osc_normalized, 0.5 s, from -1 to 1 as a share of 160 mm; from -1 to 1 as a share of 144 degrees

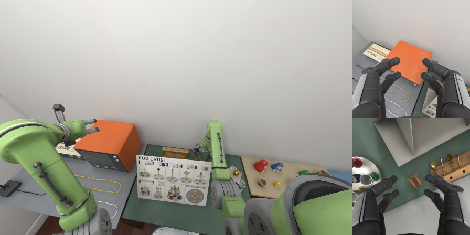R 477 -249 956, -10 15 -98, 66 75 5, 58, tips 18 -37 146, 18 37 147, -18 37 147, -18 -37 147. L 507 317 1303, 76 12 -64, 15 -99 0, 46, tips 18 31 146, 18 -32 146, -18 -31 147, -18 31 146. Base. Camera 115 -14 1679, 72 -11 -69, -16 -99 0

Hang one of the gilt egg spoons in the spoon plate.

[0.094, 0.552, -0.142, -0.016, 0.043, 0.136, 0.08, 0.000, 0.000, 0.000, 0.000, 0.000, 0.000, 0.000, 0.000, 0.000, 0.000, 0.000, 0.000, -0.001, 0.006, -0.001, 0.000, 0.000, 0.000, 0.27, 0.000, 0.000, 0.000, 0.000, 0.000, 0.000, 0.000, 0.000, 0.000, 0.000, 0.000, 0.000, 0.000, 0.000, 0.000]
